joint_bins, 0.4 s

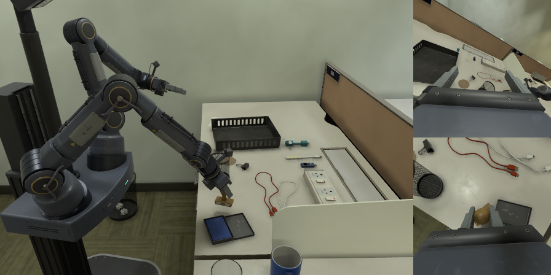R joints -37 61 -24 87 40 21 123, 570 65 89, 33 35 -88, 72 -69 0, 32. L joints 55 -19 -17 136 85 60 68, 315 424 345, 97 3 -24, 12 -91 40, 110. Torso joints 535. Camera 716 -872 796, -20 87 -45, 98 21 -3

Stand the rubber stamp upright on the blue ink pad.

109 126 103 149 146 108 167 51 128 128 128 128 128 128 128 255 128
